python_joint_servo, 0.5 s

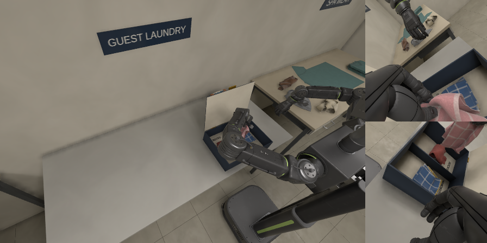R joints 112 67 -121 113 106 -60 -41, 439 -267 240, -3 -29 -96, 17 94 -29, 34, tips 13 16 105, 18 62 106, 4 62 105, -10 63 102, -23 65 92. L joints 110 51 -117 115 117 -37 -30, 455 93 280, 1 -6 -100, -20 98 -6, 0, tips 12 -30 104, 18 -44 106, 4 -41 106, -10 -39 103, -23 -39 92. Torso joints 803. Base. Camera 67 808 1116, 55 -33 -77, -46 -88 5
right.servo_j([1.956, 1.163, -2.118, 1.968, 1.849, -1.050, -0.724])
right.gripper.move(0.034)
right.move_thumb(0.013, 0.016, 0.105)
right.move_index(0.018, 0.062, 0.106)
right.move_middle(0.004, 0.062, 0.105)
right.move_ring(-0.010, 0.063, 0.102)
right.move_little(-0.023, 0.065, 0.092)
left.servo_j([1.921, 0.882, -2.041, 1.999, 2.034, -0.650, -0.521])
left.gripper.move(0.000)
left.move_thumb(0.012, -0.030, 0.104)
left.move_index(0.018, -0.044, 0.106)
left.move_middle(0.004, -0.041, 0.106)
left.move_ring(-0.010, -0.039, 0.103)
left.move_little(-0.023, -0.039, 0.092)
torso.move(0.803)
base.move(0.000, 0.000, 0.000)

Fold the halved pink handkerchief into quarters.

right.servo_j([1.929, 1.085, -2.099, 1.935, 1.885, -1.114, -0.856])
right.move_thumb(0.012, 0.015, 0.105)
right.move_index(0.019, 0.063, 0.105)
right.move_little(-0.023, 0.064, 0.092)
left.servo_j([1.843, 0.923, -1.936, 1.936, 2.176, -0.833, -0.831])
left.move_thumb(0.014, -0.042, 0.100)
left.move_index(0.017, -0.037, 0.103)
left.move_middle(0.004, -0.038, 0.104)
left.move_ring(-0.010, -0.039, 0.102)
